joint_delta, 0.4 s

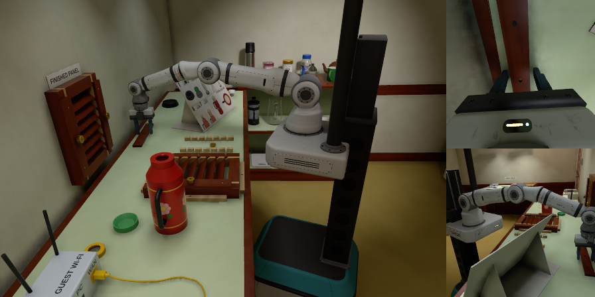R joints -8 75 35 0 71 -106, 810 106 813, 0 0 -100, -91 -41 0, 54. Torso joints 485. Base. Camera -130 1219 1401, 38 -81 -44, -91 -41 -3

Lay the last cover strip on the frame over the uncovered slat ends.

R500503494500503500460 B500500500
